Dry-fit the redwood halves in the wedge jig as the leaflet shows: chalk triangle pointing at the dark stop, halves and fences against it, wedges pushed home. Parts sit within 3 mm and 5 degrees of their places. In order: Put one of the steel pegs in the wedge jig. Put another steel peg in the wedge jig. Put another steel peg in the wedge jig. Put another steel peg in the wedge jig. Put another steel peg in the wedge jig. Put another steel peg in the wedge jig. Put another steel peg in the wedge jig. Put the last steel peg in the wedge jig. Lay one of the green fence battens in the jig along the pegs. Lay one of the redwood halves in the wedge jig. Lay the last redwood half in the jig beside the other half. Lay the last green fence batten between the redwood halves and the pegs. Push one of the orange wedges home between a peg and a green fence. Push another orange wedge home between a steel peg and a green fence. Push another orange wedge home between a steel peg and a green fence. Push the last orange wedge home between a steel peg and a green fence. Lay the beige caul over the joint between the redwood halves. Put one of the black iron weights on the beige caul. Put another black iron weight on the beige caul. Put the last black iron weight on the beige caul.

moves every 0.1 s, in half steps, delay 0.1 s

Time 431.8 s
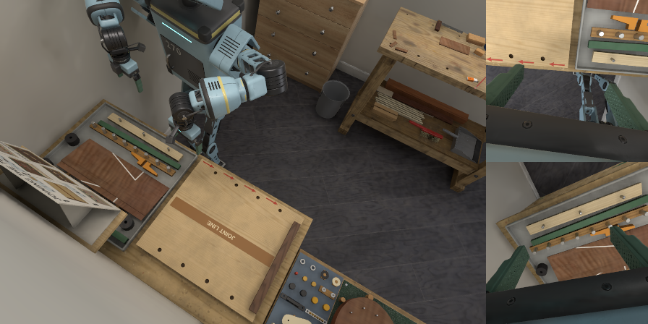C561 R404734466500600500579500438110e378652533 L467739400501600501422500562110e538675428

hold
B500501501
B500505503
B501510506
B501515509
B501520512
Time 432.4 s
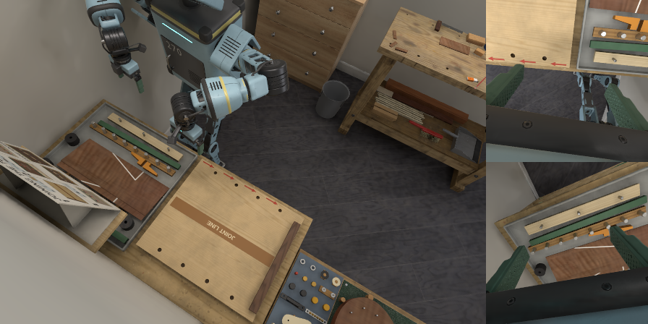C561 R407734464500600500579500439110e381652529 L471739398501600500421500561110e543674427

B501525514
B501528516
B501530518
B501533520
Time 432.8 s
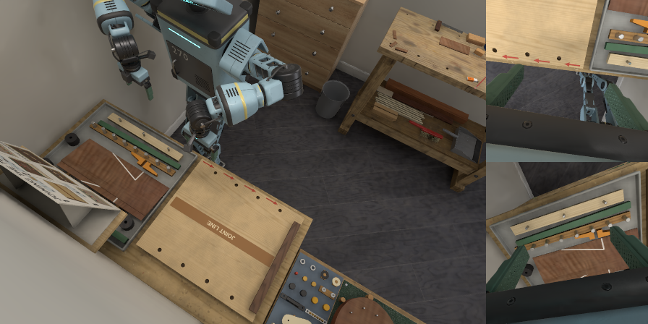C561 R419734453500600500582500443110e391652518 L486739391501600501418500557110e557675423

B501535521
B501536522
B501536522
B501536522
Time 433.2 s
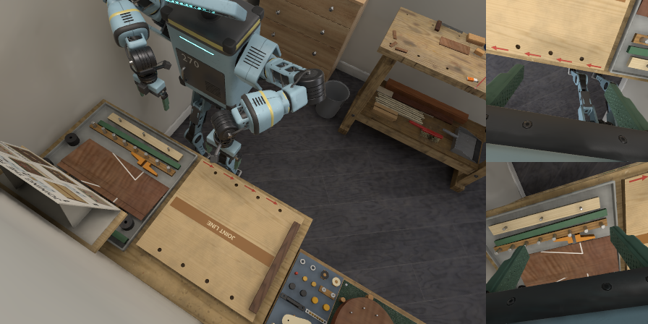C561 R436734441500600500586500448110e404652503 L507739383500600501414500552110e577675419

B501535521
B501534520
B501531518
B501528517
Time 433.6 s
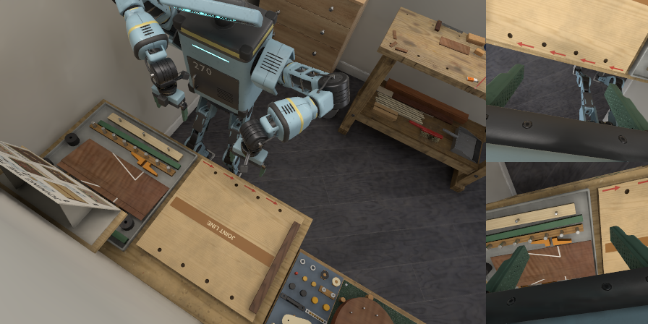C561 R454734429500600500589500454110e418652490 L529739376500600501411500546110e595675417

B501524515
B501520512
B501516509
B500511507
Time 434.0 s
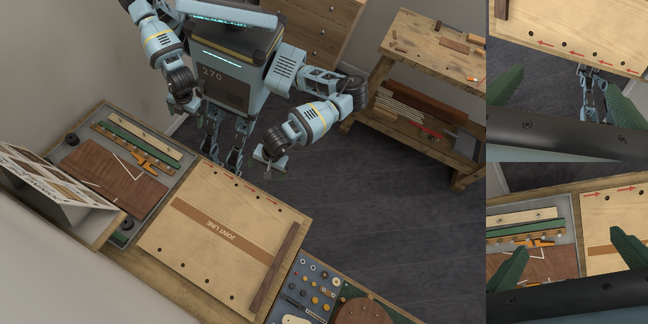C561 R467734423500600500591500458110e427652482 L543739372500600501409500542110e607675416

B500506504
hold
B501504502
B503509506
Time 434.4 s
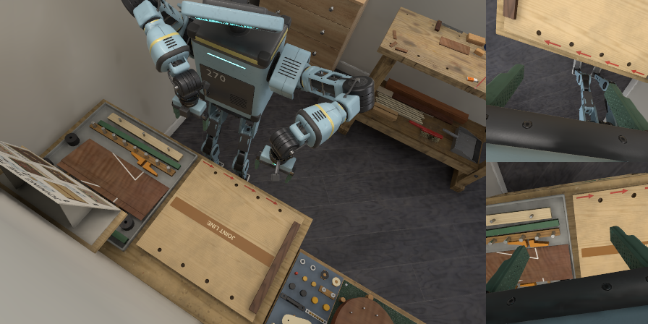C561 R470734421500600500591500459110e429652480 L547739372500600501409500541110e609675416

B505515510
B506520513
B507524516
B508528518
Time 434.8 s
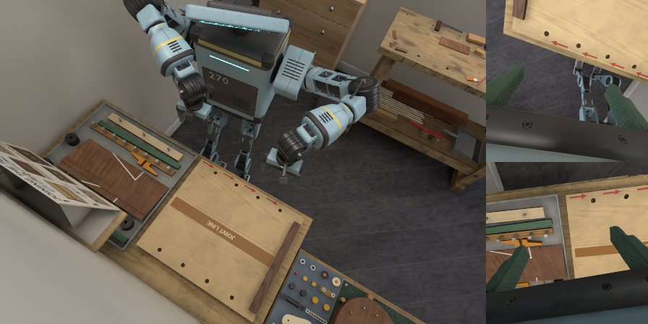C561 R478734415500600500592500462110e436652471 L556739368500600501408500538110e619675414

B509531520
B509533522
B510535523
B510536524
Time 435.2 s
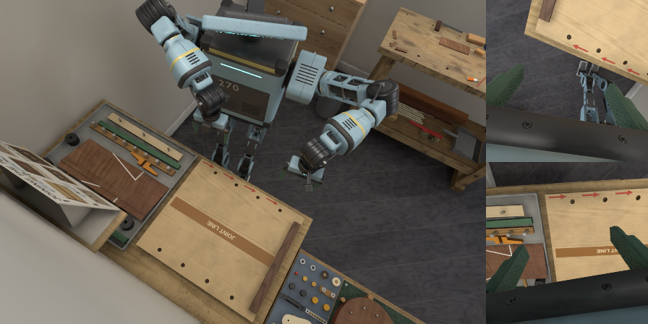C561 R494734404500600500595500468110e450652457 L576739362500600501405500532110e636675412

B510536524
B510536524
B510535523
B509533522
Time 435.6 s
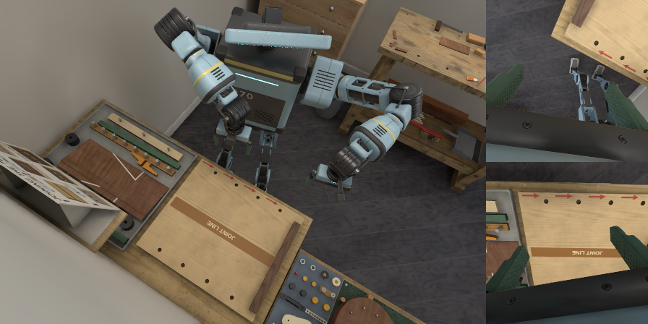C561 R515734392500600500597500475110e466652442 L599739357500600501403500525110e655675411

B509529520
B508526517
B507522514
B505518512
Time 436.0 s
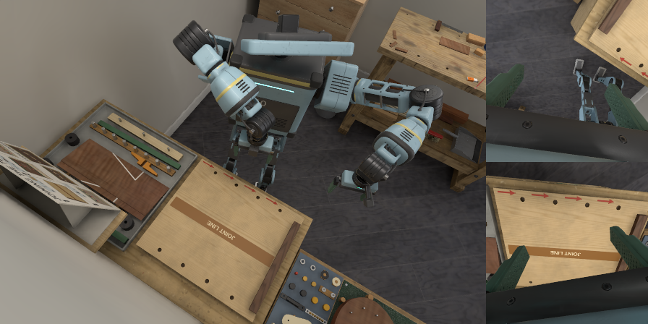C561 R531734384500600500598500480110e479652432 L618739353500600501402500520110e669675411

B504513509
B502508506
B501504502
hold
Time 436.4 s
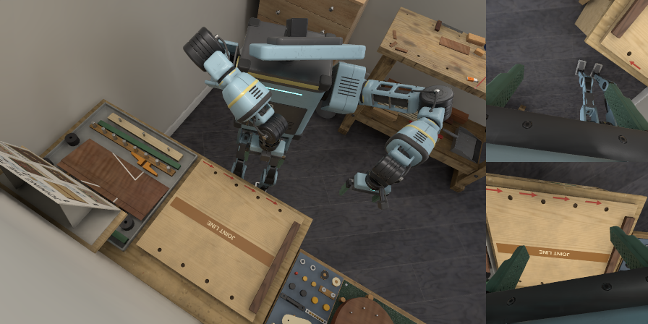C561 R539734381500600500599500483110e484652428 L626740353500600501402500517110e674675411

hold
hold
hold
hold
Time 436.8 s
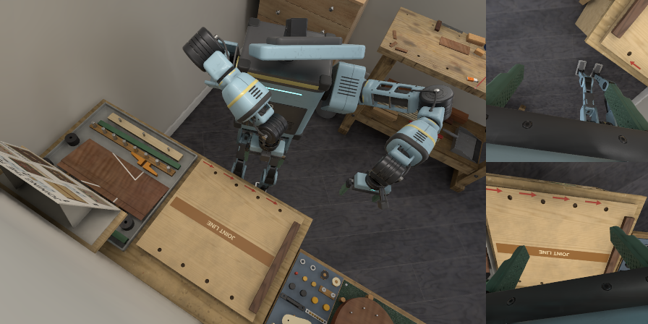C561 R538734381500600500598500483110e484652428 L625739353500600501402500517110e674675411

R472514499498482496460e450518492
R442528498494462491460e395546483
R417540497491448487460e371560491
R405544496488440485460e372560511
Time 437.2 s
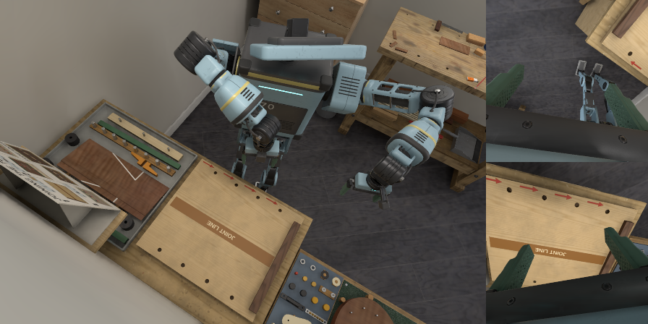C561 R530739381504600497600496502082e465660426 L625740353500600501402500517110e674675411

R405546501489436484461e376566523
R406548502490436486500e384574530
R404546503489436488500e397574539
R401548506490436489500e409574546
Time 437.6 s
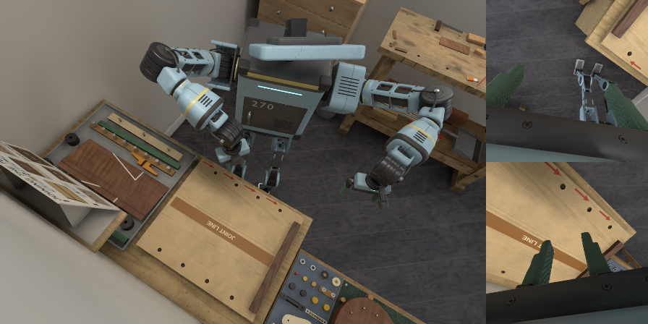C561 R509749381518598494586487549036e439675433 L625739353500600501402500517110e674675411

R402552513491434492500e422574548
R401550518490434496500e436566549
R398554525492434502500e444562550
R400554531492432505500e451568552
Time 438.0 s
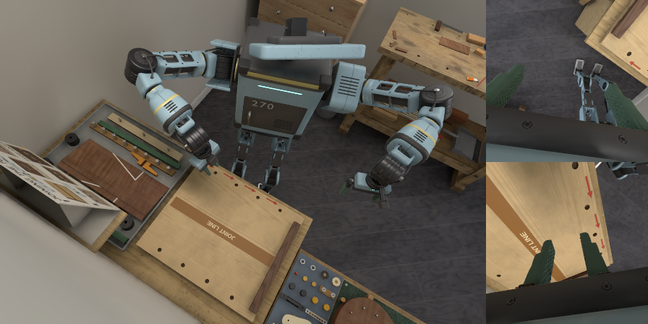C561 R487760384526597499551487585036e424691444 L625740353500600501402500517110e674675411

R401552536490432508500
R399556543490434512500
R402558546490436515500
R401556548489436517500
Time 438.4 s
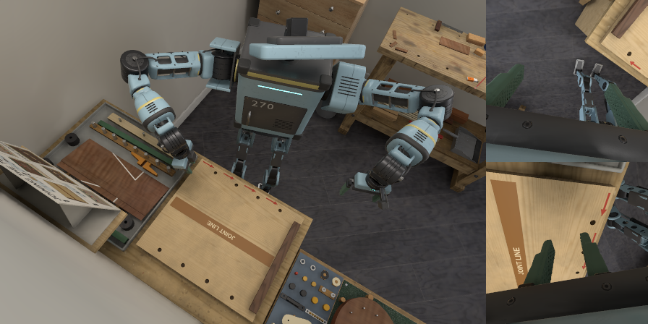C561 R464772392518598503504496600036e416703458 L625739353500600501402500517110e674674411

R401556551487436520500
R402556554488436523500e481550583
R403556552489438521500e486552588
R407554550489440521500
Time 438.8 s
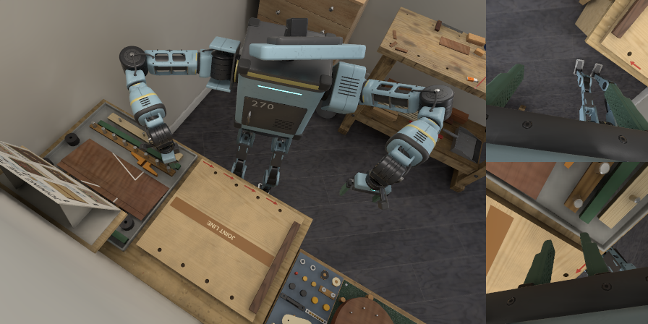C561 R443785404502600499457502590036e412713476 L625739353500600501402500517110e674675411

R422542540488450519500
R443532530493462515500
R469518516497478508500
R490506505
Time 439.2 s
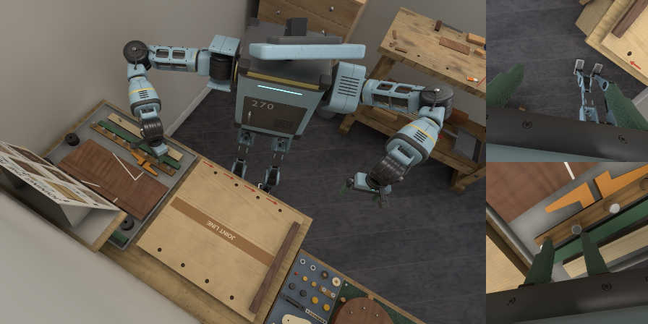C561 R427793412492599492429500571036e412718488 L625739353500600501402500517110e674674411

hold
hold
R499526502
R498554503499502497500
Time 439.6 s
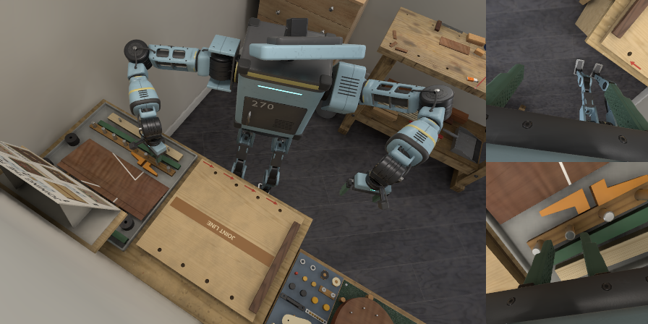C561 R427794412492599491428500570036e412718488 L625739353500600501402500517110e674674411

R498560503
R499548502500502500464
R500528500
hold
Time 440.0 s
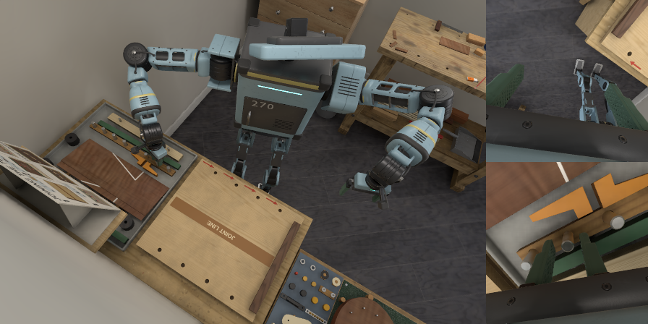C561 R426806413493599492429501571020e412718484 L625739353500600501402500517110e674674411

hold
R500496500
R500474500
R503448499
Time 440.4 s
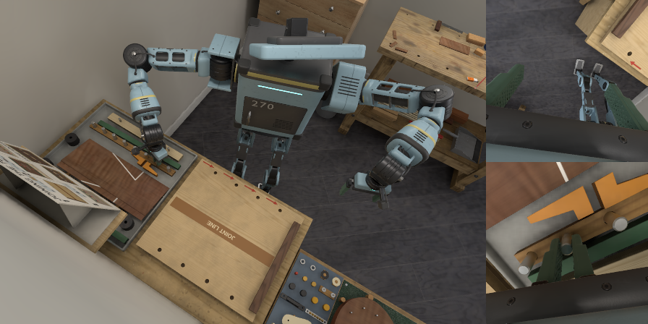C561 R426805413493599492429501571015e412718486 L625739353500600501402500517110e674674411

R511430498
R524424492
R557446477
R587474463
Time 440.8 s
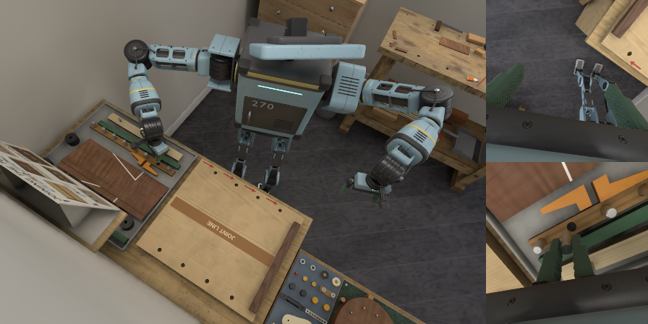C561 R430790411492599491429501571015e412717486 L625739353500600501402500517110e674674411

R604490460
R608496464e507478403
R610502476
R613504487
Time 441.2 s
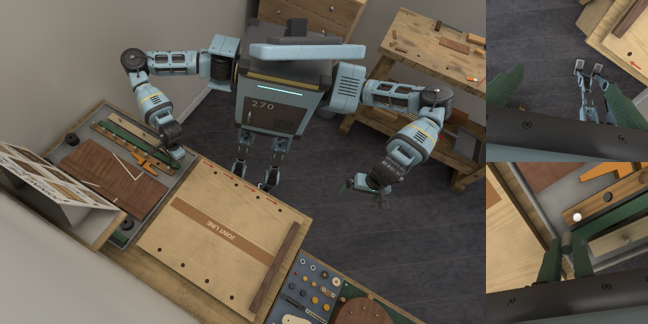C561 R453788403492599492429500571015e413713465 L625739353500600501402500517110e674674411

R614508497
R614510504e535494401
R613512508e543496399
R605514510e550504404
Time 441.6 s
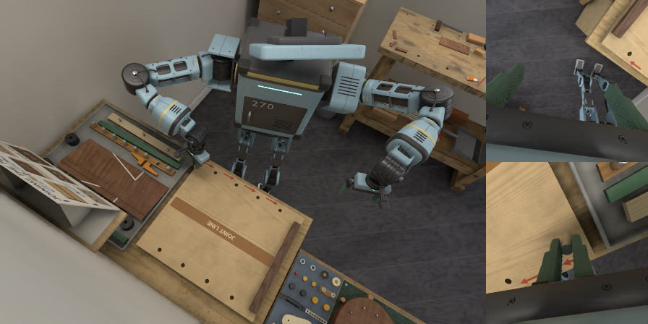C561 R482791403492599492429500571015e421712442 L625739353500600501402500517110e674675411

R580522508
R551528506501500498500
R522518502
R504506500
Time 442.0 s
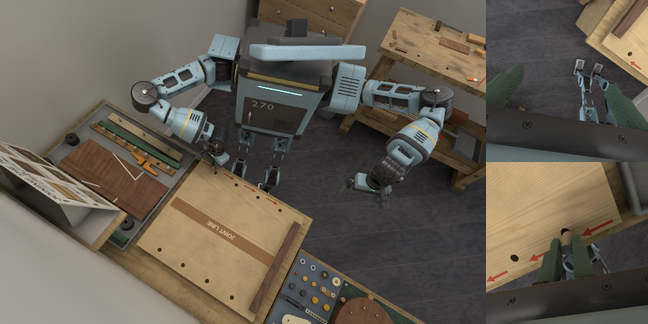C561 R494795405493599492429500571015e428715430 L625739353500600501402500517110e674675411

hold
hold
hold
hold
hold
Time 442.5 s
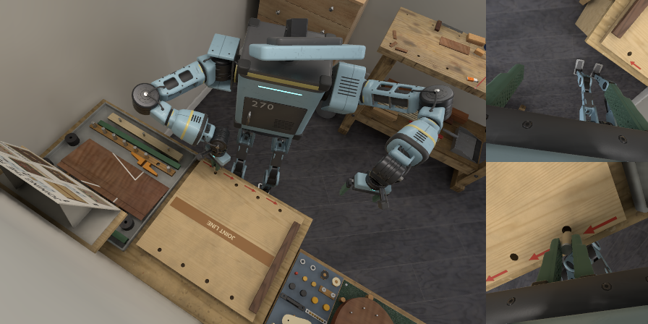C561 R494796405493599492429501571015e428715431 L625739353500600501402500517110e674675411

R497500501
hold
hold
hold
R500514496
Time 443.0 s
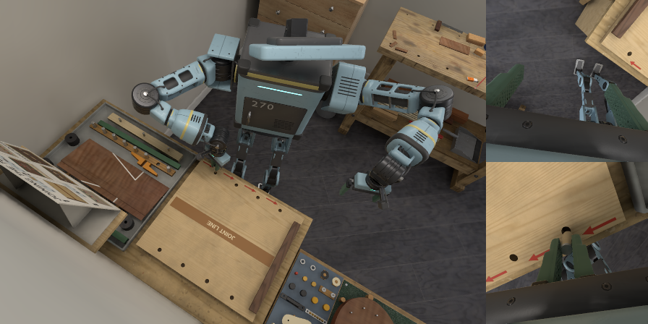C561 R494796405493599492429501571015e428715431 L625739353500600501402500517110e674675411

R502528494
R500530496
R501526498
R500528500
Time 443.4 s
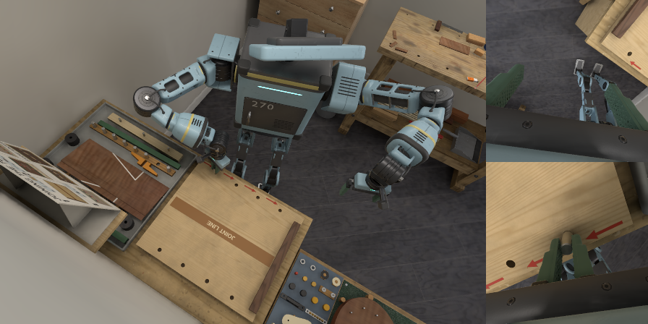C561 R494802404493599492429501571015e429719430 L625739353500600501402500517110e674675411

R500530500
R500520500
hold
hold
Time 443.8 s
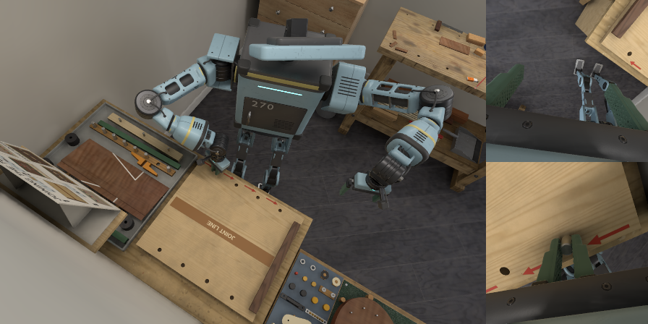C561 R494805404493599492429501571015e430721429 L625739353500600501402500517110e674675411

R500502500500500500521
hold
hold
hold
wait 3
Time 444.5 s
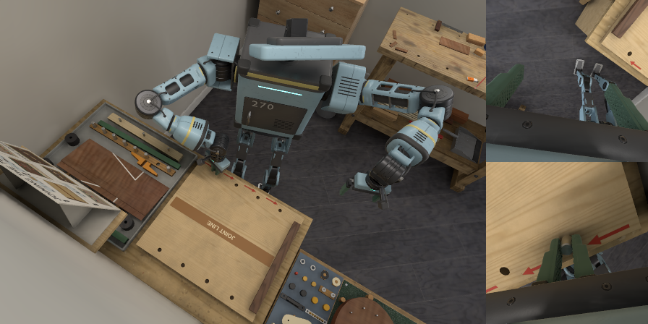C561 R494806404493599492429500571029e430721429 L625739353500600501402500517110e674675411

hold
R500494500
R497466501
R487442499500504500500
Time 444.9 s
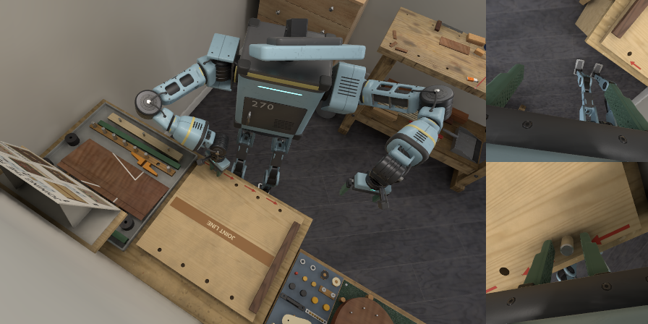C561 R494804404493599492429500571036e429719430 L625739353500600501402500517110e674675411

R446448499500516504500e468462546
R403470500500528507500e453472574
R379486501499532509500e450486589
R373496502499534509500
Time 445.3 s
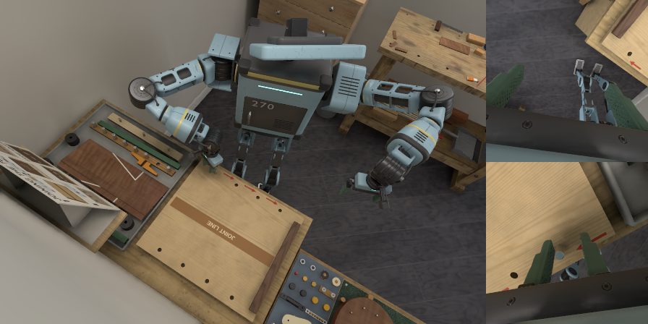C561 R479795404488599493440499580036e420714444 L625739353500600501402500517110e674675411

R374494500498536511500
R375496503500536512500
R374498508500536512500
R374498515498538511500
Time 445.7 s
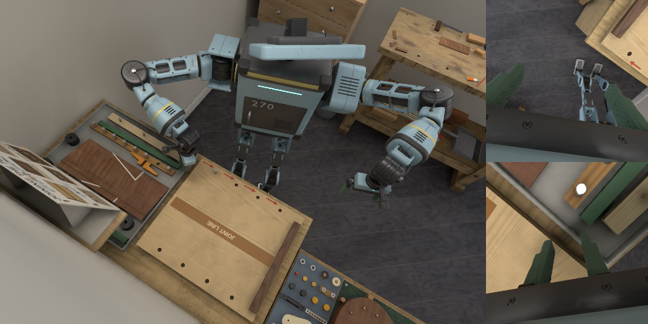C561 R451794404480598497464496593036e414715463 L625739353500600501402500517110e674674411

R375498525498540511500
R379500534500540512500
R384502545499542513500
R387502554499542513500
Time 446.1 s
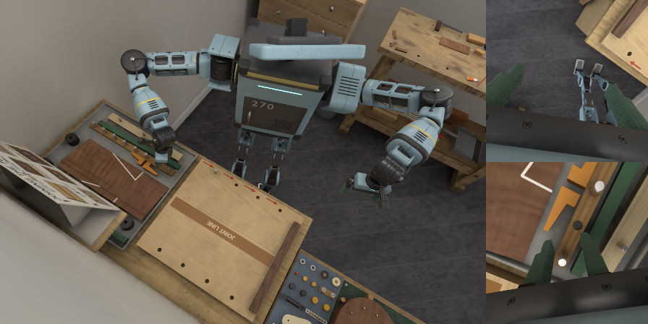C561 R424794410472596503494495600036e412717478 L625739353500600501402500517110e674674411

R391504563499542513500
R397506572497542512500
R401506577498542511500
R405506575500542512500e508510550
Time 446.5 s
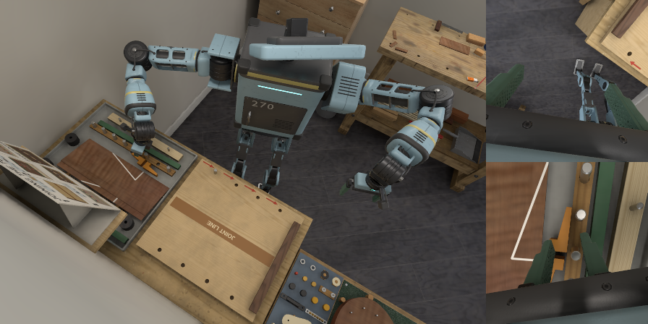C561 R400795425466593512527498596036e412719493 L625739353500600501402500517110e674674411

R420504563500536512500e507512538 Le504506498
R442504546500526507500e506510528 Le502504497
R469498526500514504500
hold
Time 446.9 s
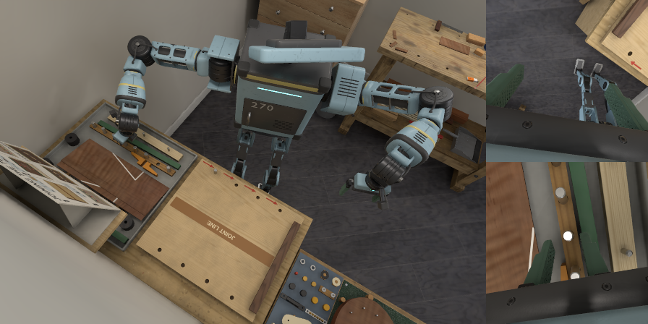C561 R384796437464591520550500587036e414721499 L625739353500600501402500517110e675675411

R500500500
hold
hold
hold
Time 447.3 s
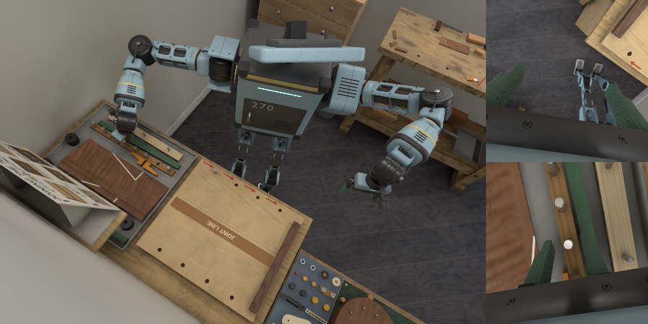C561 R384796438463591521550500587036e414720499 L625739353500600501402500517110e675675411

R500522500
R499544497
R499548497
R499540497500500500464
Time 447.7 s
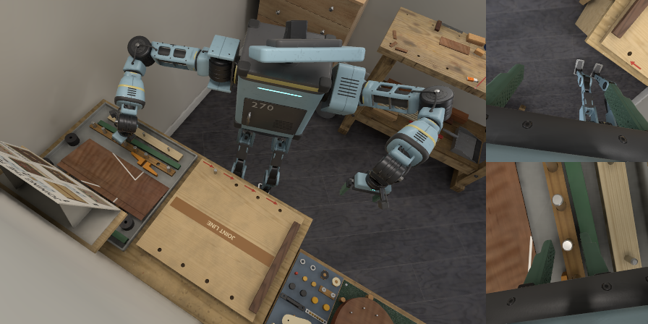C561 R384802437463591521550500587036e413720495 L625739353500600501402500517110e675675411

R500522500
R500506500
hold
R500496500
